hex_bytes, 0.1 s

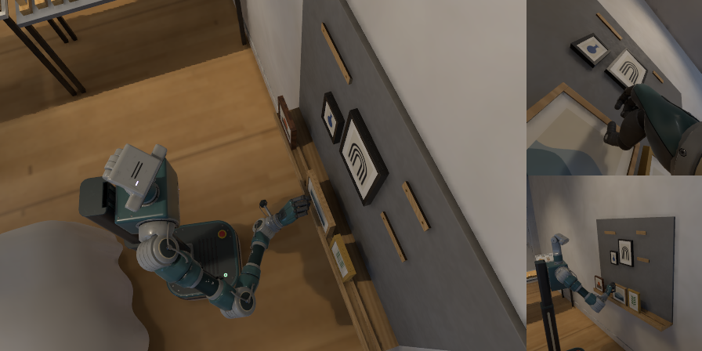R 92 1412 468, 96 8 29, 4 -99 13, 15, tips 17 26 107, 17 68 108, 6 44 74, -10 40 66, -21 39 60. Base. Camera 2326, -6 92 38, 100 7 0

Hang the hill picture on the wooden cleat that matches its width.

80180382D800800800D76800800800800800800800800800800800800800800800800800800
